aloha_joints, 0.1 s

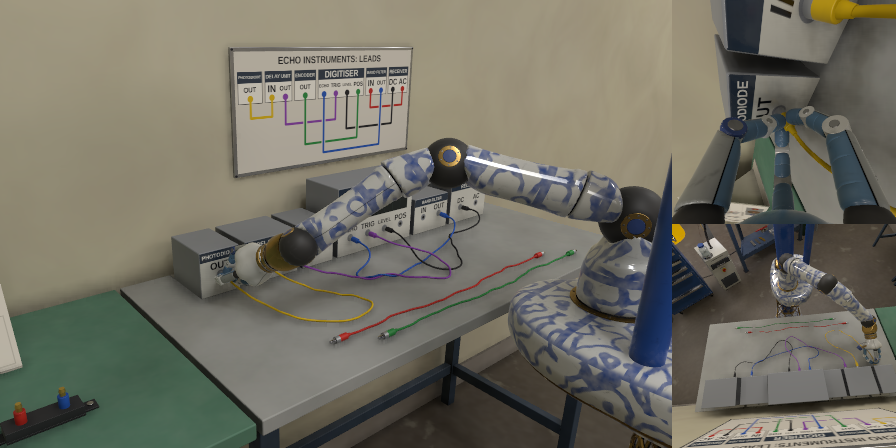R joints -30 72 31 61 63 -45 130, 697 466 917, 86 15 -50, -52 26 -82, 5, tips 0 -6 143, 12 4 144, -12 4 145. Torso joints 568. Base. Camera -330 1024 1435, 72 -61 -33, -64 -77 2
[-0.532, 1.265, 0.543, 1.056, 1.102, -0.786, 2.275, 0.04, 0.000, -0.006, 0.143, 0.012, 0.004, 0.144, -0.012, 0.004, 0.145, 0.568, 0.000, 0.000, 0.000]

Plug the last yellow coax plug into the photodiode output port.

[-0.531, 1.258, 0.543, 1.072, 1.100, -0.793, 2.284, 0.03, 0.000, -0.007, 0.143, 0.012, 0.005, 0.144, -0.012, 0.004, 0.145, 0.568, 0.000, 0.000, 0.000]
